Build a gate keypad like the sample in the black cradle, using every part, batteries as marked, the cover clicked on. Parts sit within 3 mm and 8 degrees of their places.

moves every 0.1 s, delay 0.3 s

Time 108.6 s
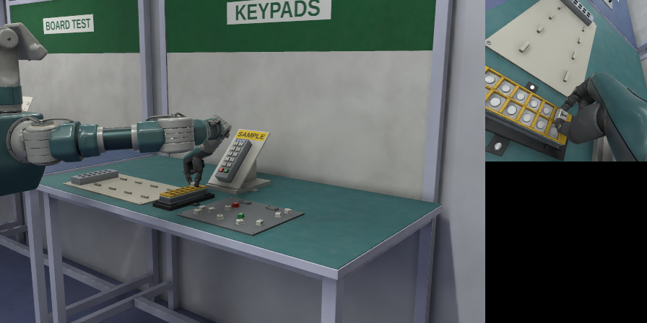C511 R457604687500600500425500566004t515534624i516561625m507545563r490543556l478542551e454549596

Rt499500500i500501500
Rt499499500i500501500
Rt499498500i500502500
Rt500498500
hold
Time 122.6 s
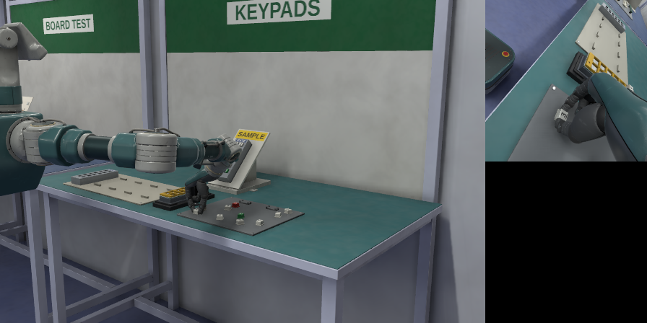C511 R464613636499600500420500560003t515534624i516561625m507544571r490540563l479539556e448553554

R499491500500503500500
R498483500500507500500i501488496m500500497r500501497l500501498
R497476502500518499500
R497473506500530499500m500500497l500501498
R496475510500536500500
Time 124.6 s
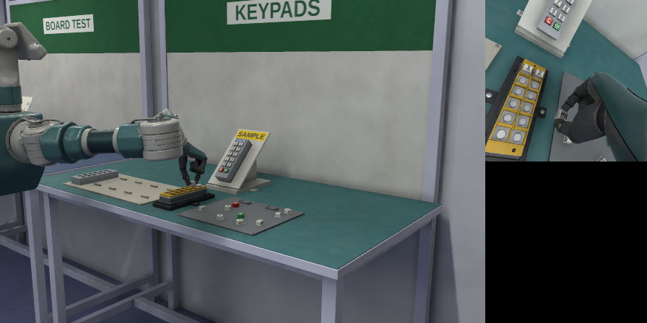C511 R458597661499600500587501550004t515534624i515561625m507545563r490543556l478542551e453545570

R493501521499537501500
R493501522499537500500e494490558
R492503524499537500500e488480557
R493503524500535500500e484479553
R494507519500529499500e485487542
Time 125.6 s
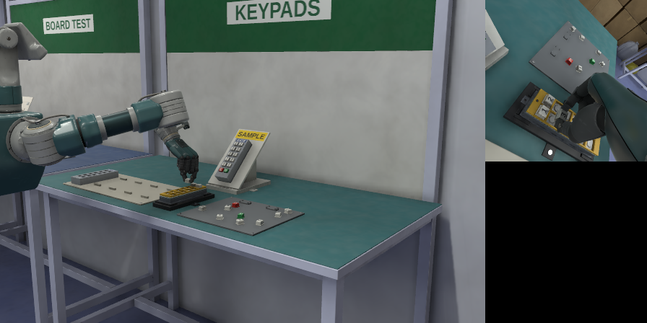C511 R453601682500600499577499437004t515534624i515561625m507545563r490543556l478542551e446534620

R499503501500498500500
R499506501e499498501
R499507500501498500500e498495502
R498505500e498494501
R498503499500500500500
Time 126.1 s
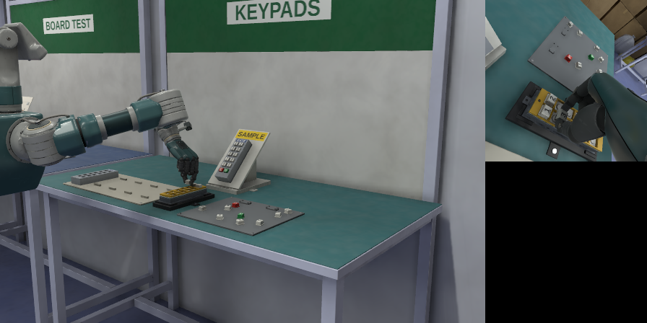C511 R453602682500600499578500437004t515534624i515561625m507545563r490543556l478542551e446534620

hold
hold
R499500500
hold
hold
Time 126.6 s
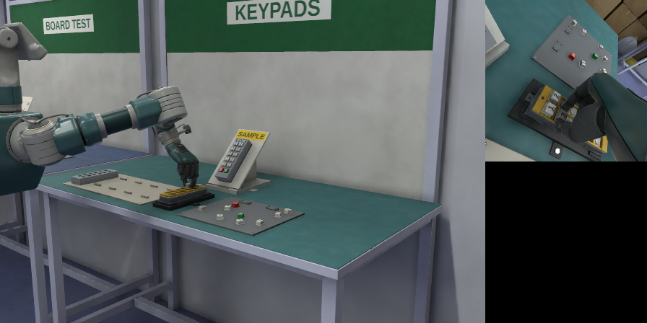C511 R453605682500600499578500438004t515534624i515561625m507545563r490543556l478542551e446532620

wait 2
Rt502511497i502489497
Rt501505499i501495499
Rt500499500i500501500
hold
Rt500498500i500502500
Rt500498500i500502500
Rt500497500i500503500
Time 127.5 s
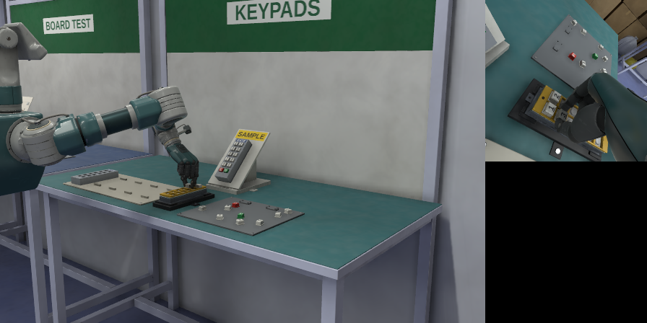C511 R453605682500600499578500438006t515533625i516562626m507545563r490543556l478542551e446532620

Ri500501500m500500502r500499502l500499501
Rm500499505r500498503l500498504
Rm499499506r500498506l501497504
Rm500497506l501499505
Rm500498504r500500504
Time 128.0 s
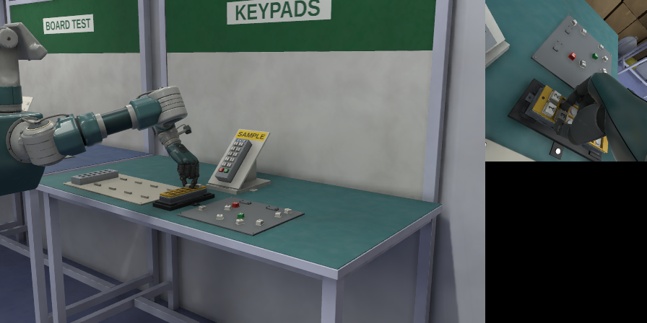C511 R453605682500600499578500438011t515529625i516565626m507545564r490543557l478541551e446532620

Rm500499504r500500502l500500503
Rr500500502
Rr500500502l500500502
Rm500501501
R499495499m500501501r500499501l501500501
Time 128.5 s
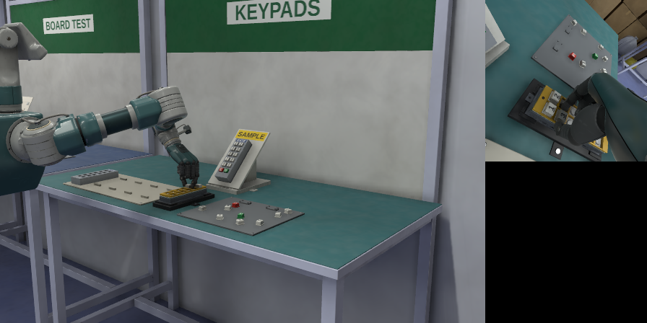C511 R453605682500600499578500438009t515529625i516565626m507542572r490541564l478539558e446532620

R499487499m500501501r500499501
R502484490m500501501
R507486475
R512490460t500499500i500501500
R516494450500499500500
R517499446e510500445
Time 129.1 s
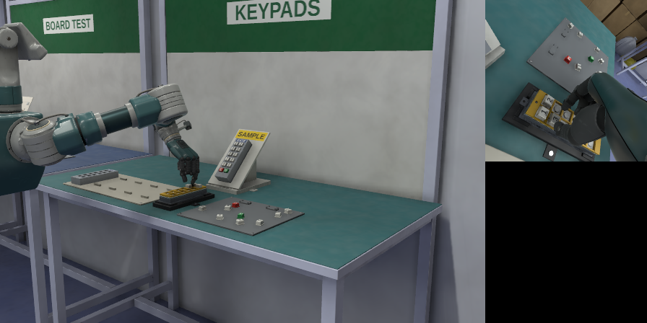C511 R455599678500600499578500438010t515529625i516565626m507543574r490540566l479539559e447530615

R517502445e506502445
R514508452i499500500
R511517462
R507521477
R503521489500499500500
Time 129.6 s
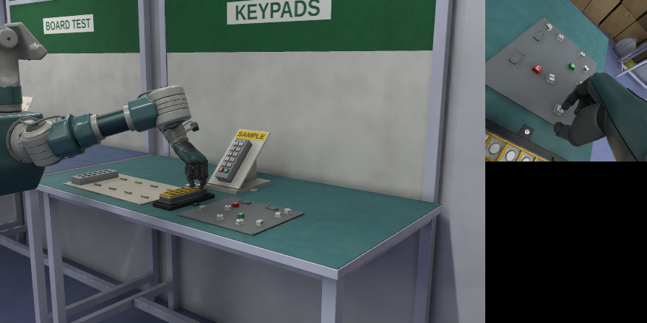C511 R464600650500600500579500439011t515528625i516565626m507544574r490540566l479539559e452531586

R500514497
hold
hold
hold
hold
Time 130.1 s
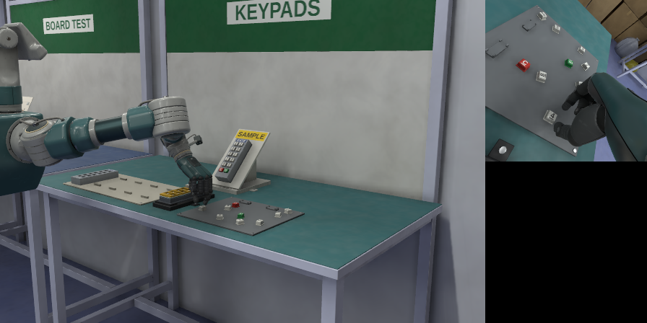C511 R467608644499600500580501439011t515528625i515566626m507544574r490540566l479539559e453536580

R501504504
R503508507499501500500
R503510505
R501509502
R499506500
R499504500
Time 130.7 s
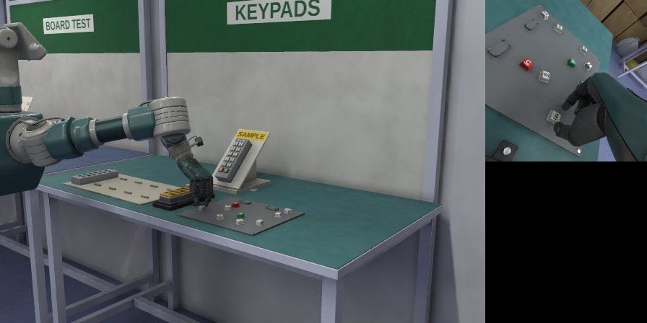C511 R468611645499600499579500439011t515528625i515566626m507544574r490540566l479539559e453537583

R499502500
hold
hold
Rt500505500i501494500
hold
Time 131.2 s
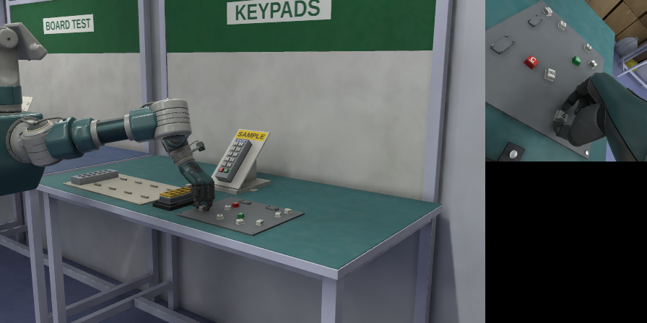C511 R468613646499600499579500439011t515528625i515566626m507544574r490540566l479539559e453538584

Rt500505500i501493500
Rt500505500i501493500
Rt500502499i500497499
Rt500506498i501493497m500500499r500500499l500500499
Rt501511496i502490495m500500497r500500497l500500497
Rt501512496i502489496l501500497
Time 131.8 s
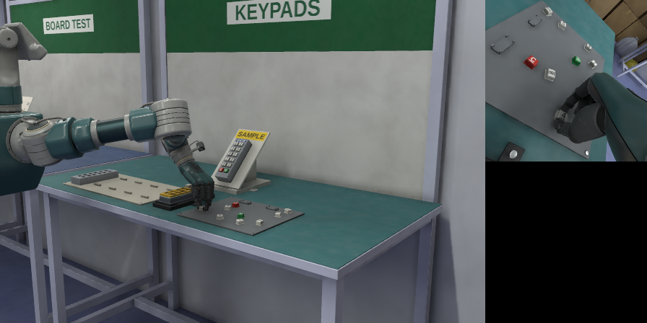C511 R468613646499600499579500439004t515533625i516560627m507544574r490540566l479539559e453538584

Rm500500497r500500497
Rm500500497r500500497l501501498
Rm500500497l501500498
Rm500500497r500500497l500500498
Rm500500497r500501497l500500498
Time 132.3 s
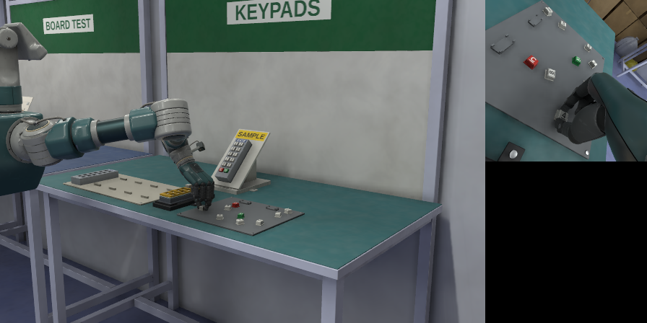C511 R468613646499600499579500439002t515534624i516559625m507544571r490540562l479539556e453538584

R498494500500499499500
R498486500500497499500m500500497r500501497l500501498
R497477503499489498500e497488493
R495468507498478496500
R493467515498469494500m500501498r500501499l500501499
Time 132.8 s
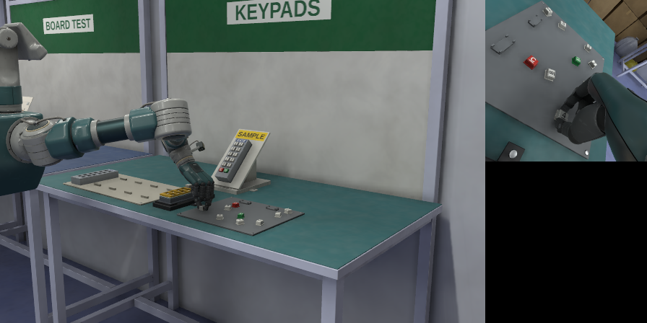C511 R468612646500600499580500440002t515534624i516559625m507544566r490541558l479540553e453537583

R490474522498464492500
R489483526499463492500e497494492
R488491528500463492500t502510497r499501499e500505489
R488496529501463492500e502513486
R488499529502462492500e501513484
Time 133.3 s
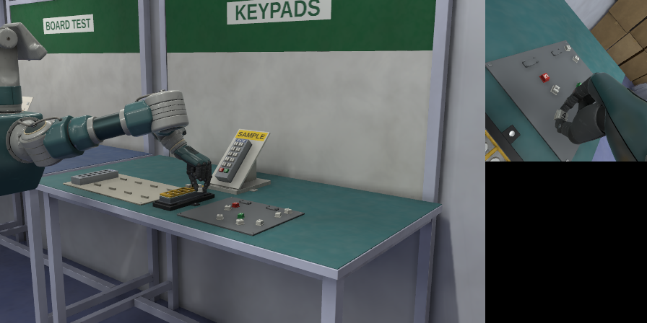C511 R465598653510599498598490485003t515534624i516559625m507545563r490542556l478541551e451531578

R487501531504463493500e500510484
R486503532505464494500e500511486
R488507529505469495500e501513489
R492511520504478497500e502518491
R496511511503488498500
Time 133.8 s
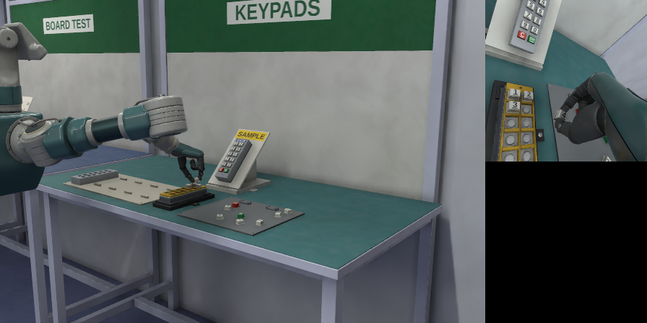C511 R460596670520597513583476550003t516534624i516559625m507545563r489543556l478541551e452536572

hold
R498501500501499500500
hold
R499500500
R500502500500499500500
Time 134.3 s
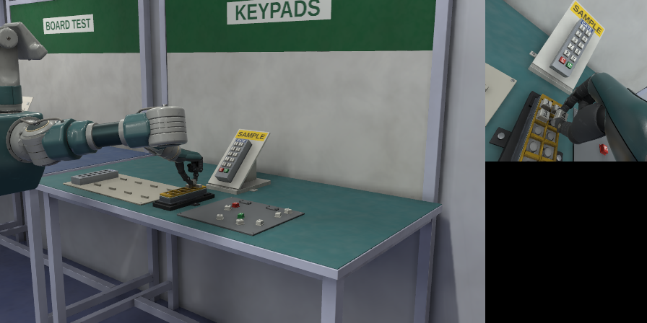C511 R457600678520595523565470570003t516534624i516559625m507545563r489543556l478541551e452541571

R500506500500498500500
R499507499500498500500
R499506499
R498504500500499500500
R499503500
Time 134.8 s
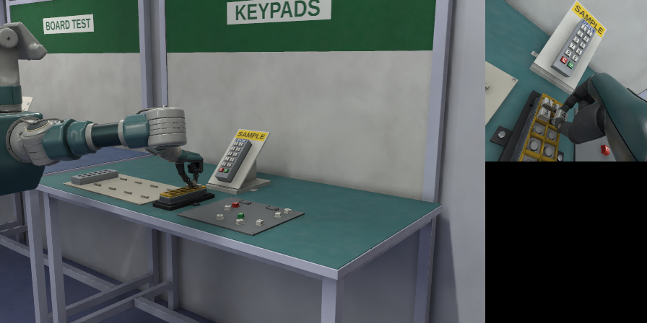C511 R457602678519595523563470571003t516534624i516559625m507545563r489543556l478541551e452542570

R499501500
hold
hold
hold
hold
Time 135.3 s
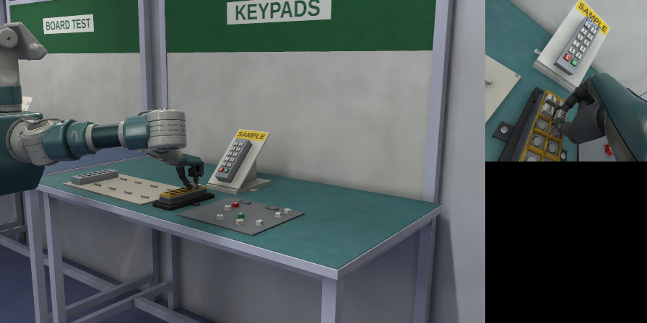C511 R457604678519595524563470572003t516534624i516559625m507545563r489543556l478541551e452543570

Rt501508498i501491497
Rt500503499i500496499
Rt500499500i500501500
Rt500499500
Rt500499500i500502500
Rt500498500i500502500
Ri500502500
Ri500502500m500500501r500500501
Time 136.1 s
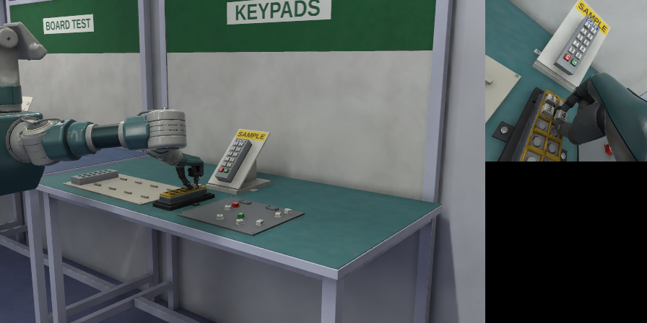C511 R457604678519595524563470572006t515532624i516561626m507545563r489543556l478541551e452543570

Rm500501504r501498503l501499504
Ri499501500m500500505r500498506l500499503
Ri499501500m499499508r500499504l501498506
Rr500500503
Rm500499504r500500502
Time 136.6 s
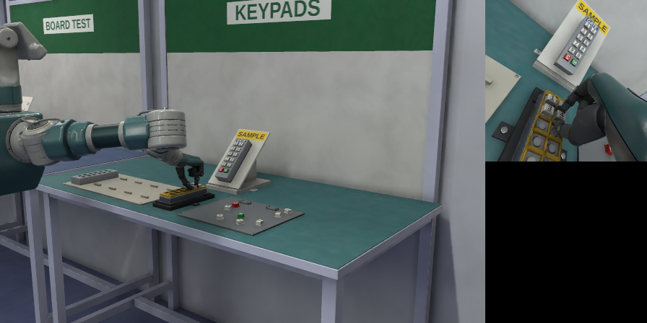C511 R457604678519595524563470572009t515530624i516563626m507545566r490541559l478540554e452543570

Rr500500502
Rr500500502l500500501
R499496500r500500502
R500489499
R507483496499501500500m499500501
R522484488498502501500t500499500r500500501
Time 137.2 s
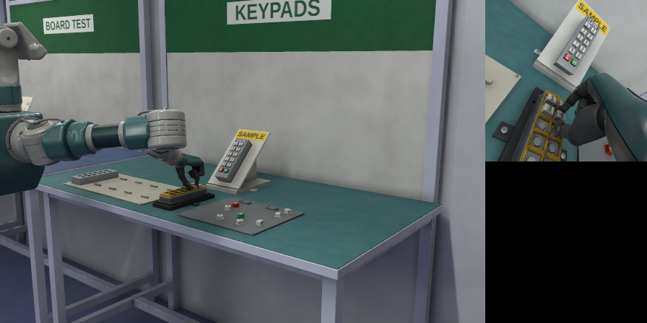C511 R457604678519595524563470572008t515530624i515564625m507544572r490541564l479539558e452542570

R538490479497503502500t500498500i500502500m500500502l500500501
R550495473497504503500r500500501e492503474
R555498471496505504500m500500501e493506477
R556498470496506504500t500499500e495509484
R556499470495507505500l501500500
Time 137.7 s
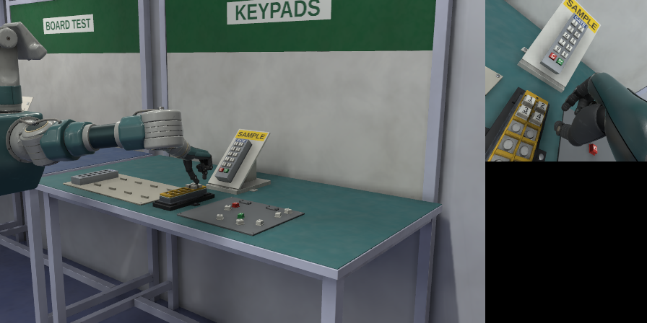C511 R469598671517597520566474571010t515529624i515565626m506543574r490540565l478539559e450542561

R557499470495507505500
R557499470495506505500
R557499469495506505500
R557499470495506504500e505495515
R556501470496506504500e506496519
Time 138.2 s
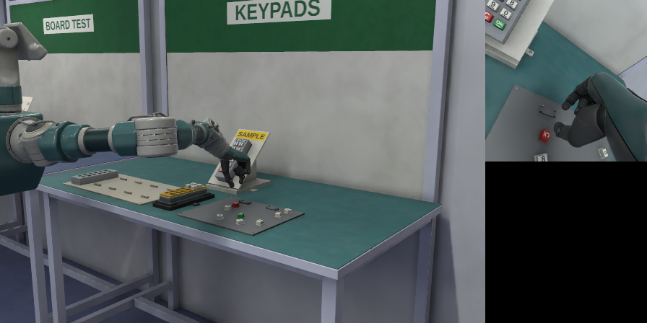C511 R500598655509599510575486564012t515528624i515566626m506544574r490541566l479539559e449545557

R552505472497506504500e507498524
R541516477497505503500
R528521485498503501500
R513522492498502501500
R503517497
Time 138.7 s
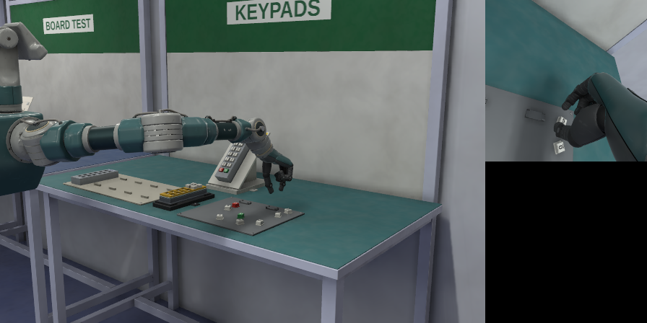C511 R530600640500600502582498557012t515528624i515566626m506544574r490541566l479539559e452544567

R499508499
hold
R498499500
hold
R497501501
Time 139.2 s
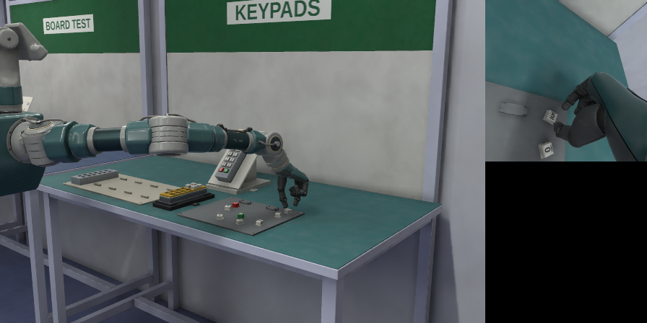C511 R536609637499600500584501555012t515528624i515566626m506544574r490541566l479539559e453546571

R495504505500499500500
R493508507500498500500
R494509505
R497508501
R498505500
R498503500
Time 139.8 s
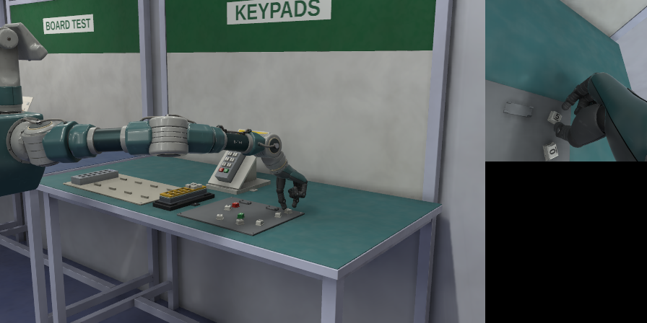C511 R535611639499600500583501556012t515528624i515566626m506544574r490541566l479539559e453547571

hold
hold
Rt500501500i500498500
Rt500504500i500495500
hold
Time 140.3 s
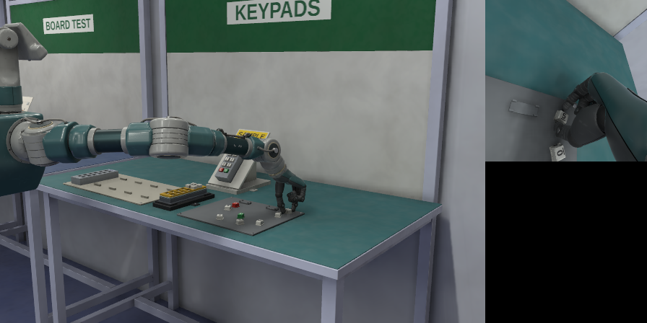C511 R535614639499600500583501556012t515528624i515566626m506544574r490541566l479539559e453548572

Rt500504500i501494500
Rt500503500i501494500
Rt500503500i501494500
Rt500499500i500497499
Rt500504499i500494498m500500499
Rt501509497i502491496m500500497r500500497l500500498
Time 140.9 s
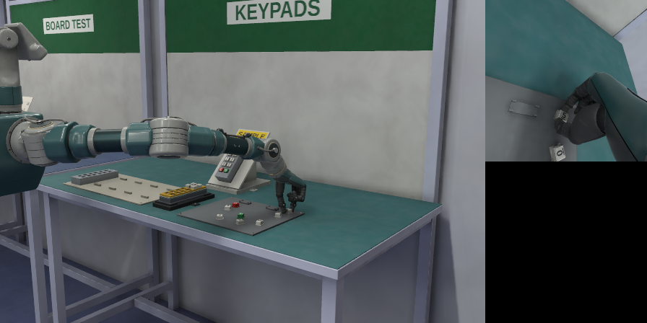C511 R535614639499600500583501556004t515532624i516560626m506543574r490541566l479539559e453548572

Rt501513496i502489496
Rm500500497r500500497l501500497
Rm500500497r500500497l501501497
Rm500500497
Rm500500497r500500497l500500498
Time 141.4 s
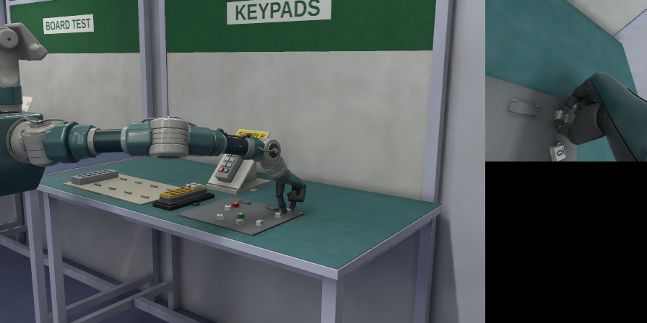C511 R535614639499600500583501556003t515533624i516558625m506544571r490540563l479539557e453548572

Rm500500497r500500497l500500498
hold
R498492500m500500497r500501497l500501498
R498483500500500499500
R493471502501499498500m500500497l500501498
R486464505501498498500e496487489
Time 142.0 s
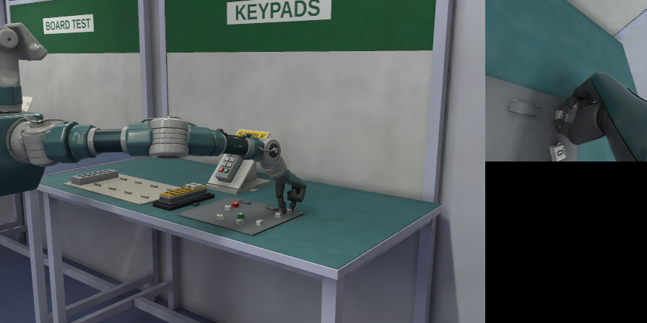C511 R534614639499600500583501556003t515533624i516558625m506544567r490540559l479540553e453548572

R472466511502497497500m500501498r499501499l500501499
R456474519503496497500
R446486523503496497500
R442494526504496496500
R441499526504495496500
